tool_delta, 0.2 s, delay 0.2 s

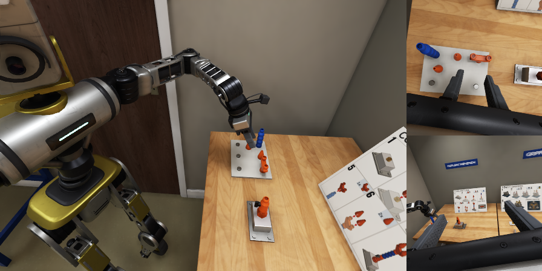R -325 117 64, 99 10 12, 13 -9 -99, 110. L 167 484 560, 42 90 -9, -19 0 -98, 40. Base. Camera 624, -1 64 77, 100 1 0

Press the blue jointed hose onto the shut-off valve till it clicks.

R500500500 L506410508499501502500 B500500500
